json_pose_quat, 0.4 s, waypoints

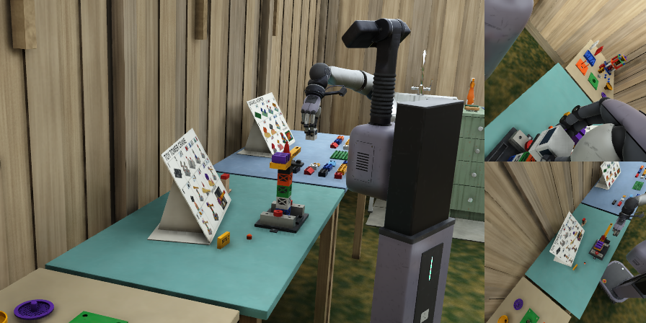R 265 53 308, 1 -2 -100, -37 93 -2, 25, tips 13 19 104, 20 57 105, 5 57 105, -9 36 47. Base. Camera -838 1466 651, 69 -68 -25, -70 -71 4
{"arm": {"position": [0.265, 0.053, 0.308], "rotation": [0.005, -0.190, 0.982, -0.010], "gripper": 0.025, "thumb": [0.013, 0.019, 0.104], "index": [0.020, 0.057, 0.105], "middle": [0.005, 0.057, 0.105], "ring": [-0.009, 0.036, 0.047]}, "base": [0.000, 0.000, 0.000]}

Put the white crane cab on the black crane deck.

{"arm": {"position": [0.271, 0.102, 0.247], "rotation": [0.006, -0.228, 0.974, -0.005], "gripper": 0.010, "thumb": [0.015, 0.034, 0.101], "index": [0.019, 0.050, 0.104], "middle": [0.005, 0.050, 0.103]}}
